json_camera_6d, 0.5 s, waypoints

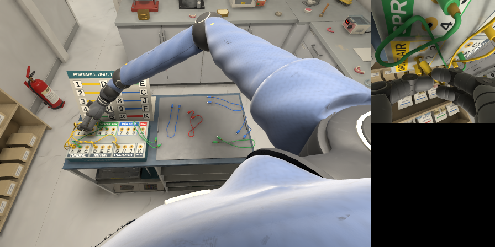R -532 16 913, -69 67 28, 27 59 -76, 0, tips 0 -11 158, 15 6 160, -15 16 159. Base. Head -25 58. Camera 899, 0 -52 -85
{"arm": {"position": [-0.532, 0.016, 0.913], "rotation": [0.674, 0.449, 0.587, 0.269, 0.591, -0.761], "gripper": 0.000, "thumb": [0.000, -0.011, 0.158], "index": [0.015, 0.006, 0.160], "middle": [-0.015, 0.016, 0.159]}, "base": [0.000, 0.000, 0.000], "head": [-0.441, 1.017]}

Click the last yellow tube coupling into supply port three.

{"arm": {"position": [-0.519, 0.020, 0.913], "rotation": [0.674, 0.451, 0.585, 0.266, 0.590, -0.762], "gripper": 0.000, "thumb": [0.000, -0.009, 0.157], "index": [0.015, 0.002, 0.158], "middle": [-0.015, 0.015, 0.159]}, "base": [0.000, 0.000, 0.001], "head": [-0.439, 1.017]}
